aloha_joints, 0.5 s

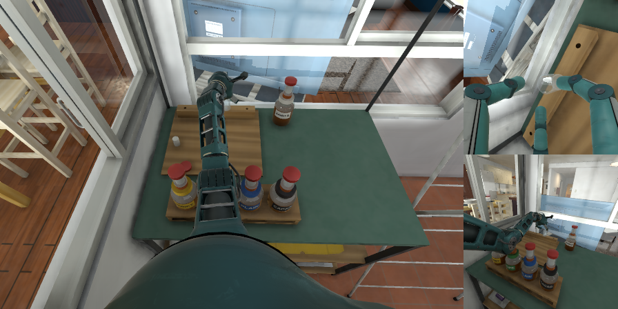R joints 2 43 59 -36 -27 -145, 797 -81 150, 62 -20 -75, -72 22 -66, 52, tips 0 -34 153, 30 17 152, -30 17 153. Torso joints 625. Base. Head -8 55. Camera 101 -10 729, 57 -8 -82, -14 -99 0
[0.035, 0.754, 1.038, -0.632, -0.465, -2.525, 0.35, 0.000, -0.034, 0.153, 0.030, 0.017, 0.152, -0.030, 0.017, 0.153, 0.625, 0.000, 0.000, 0.000, -0.140, 0.961]

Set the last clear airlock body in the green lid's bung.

[0.049, 0.888, 0.652, -1.099, -0.285, -2.016, 0.35, 0.000, -0.034, 0.153, 0.030, 0.017, 0.152, -0.030, 0.017, 0.153, 0.625, 0.000, 0.000, 0.000, -0.137, 0.961]
